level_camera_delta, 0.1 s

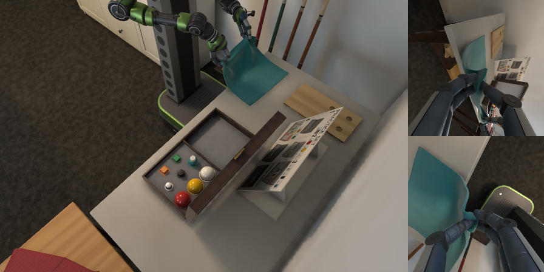R 55 1019 1012, 17 99 -4, -98 17 12, 0, tips 0 -12 144, 12 4 147, -12 3 146. L 206 1019 1181, 36 50 -78, 18 -86 -47, 0, tips 0 7 146, 12 -5 147, -12 -4 146. Base. Camera 1120, -2 86 50, 100 3 0

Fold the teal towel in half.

R513504490505501506500t500519491i500484492m500484492 L510503489517503509501t500478487i500518491m500516492 B500500500
